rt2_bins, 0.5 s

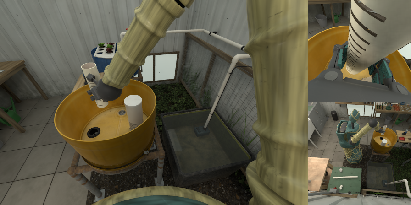R 681 195 1117, 71 45 -54, 54 -84 1, 58. Base. Head -9 41. Camera 134 -12 1496, 74 -11 -66, -15 -99 0

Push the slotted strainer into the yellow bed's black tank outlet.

0 129 127 128 128 128 128 146 128 128 154 128 128
